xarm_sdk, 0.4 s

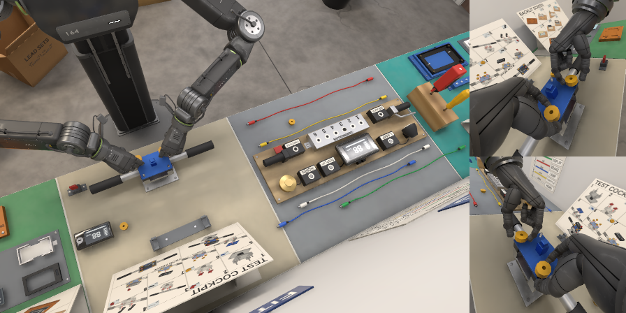R 447 -39 127, -17 32 -93, 85 53 3, 16, tips 13 19 104, 12 59 106, 5 36 58, -8 34 51, -18 33 46. L 448 49 128, -22 -30 -93, -79 61 -1, 15, tips 13 -21 105, 13 -59 106, 6 -37 56, -8 -35 50, -18 -35 45. Base. Camera 869 12 1015, -32 25 -92, 43 90 9
right.set_servo_cartesian([446.7, -39.3, 126.5, 178.3, -20.9, 122.7])
right.set_gripper_position(164)
right.move_thumb(12.6, 19.4, 104.4)
right.move_index(12.5, 58.7, 105.7)
right.move_middle(5.2, 36.4, 57.6)
right.move_ring(-8.2, 34.3, 51.3)
right.move_little(-18.3, 33.3, 46.3)
left.set_servo_cartesian([447.6, 48.6, 128.2, -179.4, -21.6, -127.7])
left.set_gripper_position(156)
left.move_thumb(13.3, -20.7, 104.7)
left.move_index(13.3, -59.2, 105.9)
left.move_middle(5.6, -36.8, 55.8)
left.move_ring(-8.1, -35.2, 49.6)
left.move_little(-18.4, -34.6, 45.2)
base.move(0.0, 0.0, 0.0)

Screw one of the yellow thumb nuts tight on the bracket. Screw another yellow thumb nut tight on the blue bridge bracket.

right.set_servo_cartesian([440.2, -45.3, 128.7, 179.0, -7.2, 137.1])
right.set_gripper_position(465)
right.move_thumb(12.6, -0.1, 104.5)
right.move_index(12.5, 78.5, 105.6)
right.move_middle(5.2, 36.4, 61.7)
right.move_ring(-8.1, 34.2, 54.6)
right.move_little(-17.3, 32.3, 48.3)
left.set_servo_cartesian([439.8, 53.6, 128.9, -179.4, -7.7, -132.9])
left.set_gripper_position(472)
left.move_thumb(12.3, 0.0, 104.7)
left.move_index(12.2, -80.2, 104.9)
left.move_middle(5.6, -36.8, 61.1)
left.move_ring(-8.1, -35.1, 52.9)
left.move_little(-17.5, -32.7, 48.4)
base.move(0.0, -0.1, 0.0)
